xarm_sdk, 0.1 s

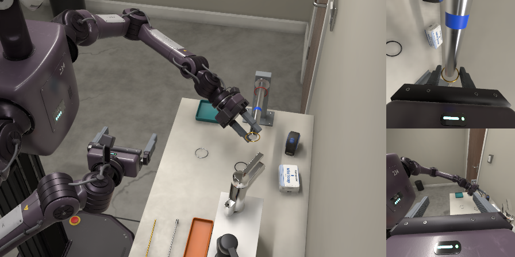R 375 -142 439, 1 98 -21, 100 -1 2, 110. L 645 178 173, 78 -48 -41, 47 0 88, 45. Camera 703 -902 1303, -15 68 -72, 98 21 -1
right.set_servo_cartesian([375.1, -142.2, 439.2, 175.5, -77.6, 93.9])
right.set_gripper_position(850)
left.set_servo_cartesian([645.5, 177.6, 173.4, 114.9, 13.0, 64.2])
left.set_gripper_position(344)

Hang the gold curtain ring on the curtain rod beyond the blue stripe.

right.set_servo_cartesian([375.2, -141.9, 439.1, 175.3, -77.6, 94.1])
left.set_servo_cartesian([645.2, 202.7, 173.5, 115.0, 13.1, 64.2])
left.set_gripper_position(299)
